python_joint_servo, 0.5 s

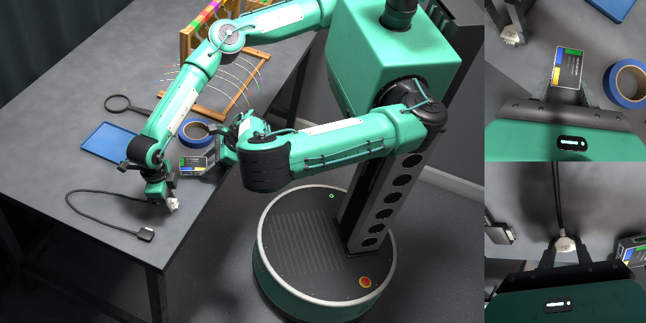R joints 88 -15 -121 40 -52 75 63, 638 145 17, -25 7 -96, -28 -96 0, 39. L joints 97 17 -127 120 36 -68 -64, 525 32 31, 60 -9 -80, -15 -99 0, 55. Torso joints 632. Camera 683 940 1115, -19 -63 -75, -98 19 8
right.servo_j([1.532, -0.262, -2.120, 0.691, -0.914, 1.317, 1.097])
right.gripper.move(0.039)
left.servo_j([1.688, 0.300, -2.211, 2.099, 0.635, -1.185, -1.121])
left.gripper.move(0.055)
torso.move(0.632)

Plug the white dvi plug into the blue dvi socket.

right.servo_j([1.555, -0.248, -2.107, 0.674, -0.941, 1.399, 0.853])
right.gripper.move(0.029)
left.servo_j([1.703, 0.434, -2.246, 2.081, 0.548, -0.914, -1.417])
left.gripper.move(0.045)
